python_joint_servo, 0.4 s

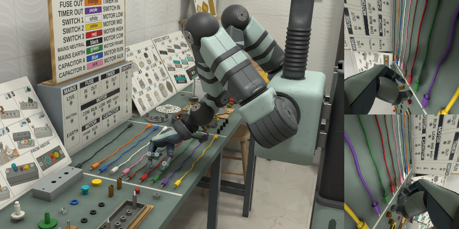R joints 142 -9 48 140 71 3 28, 383 -178 45, -2 -59 -81, 100 -1 -2, 10, tips 12 23 105, 13 55 105, 5 36 63, -9 34 56. L joints 139 -4 46 144 73 11 28, 386 201 42, 3 58 -81, -100 4 0, 11, tips 13 -23 104, 13 -56 105, 5 -37 63, -9 -34 56. Torso joints 659. Base. Camera -43 1190 566, 34 -88 -32, -93 -37 3
right.servo_j([2.470, -0.160, 0.838, 2.439, 1.239, 0.049, 0.489])
right.gripper.move(0.010)
right.move_thumb(0.012, 0.023, 0.105)
right.move_index(0.013, 0.055, 0.105)
right.move_middle(0.005, 0.036, 0.063)
right.move_ring(-0.009, 0.034, 0.056)
left.servo_j([2.433, -0.078, 0.799, 2.512, 1.282, 0.188, 0.482])
left.gripper.move(0.011)
left.move_thumb(0.013, -0.023, 0.104)
left.move_index(0.013, -0.056, 0.105)
left.move_middle(0.005, -0.037, 0.063)
left.move_ring(-0.009, -0.034, 0.056)
torso.move(0.659)
base.move(0.000, 0.000, 0.000)

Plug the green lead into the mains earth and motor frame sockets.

right.servo_j([2.426, -0.193, 0.805, 2.439, 1.244, 0.105, 0.534])
right.gripper.move(0.011)
right.move_index(0.013, 0.056, 0.106)
left.servo_j([2.410, -0.133, 0.757, 2.497, 1.261, 0.197, 0.534])
left.move_thumb(0.013, -0.022, 0.104)
left.move_index(0.012, -0.056, 0.105)
torso.move(0.658)
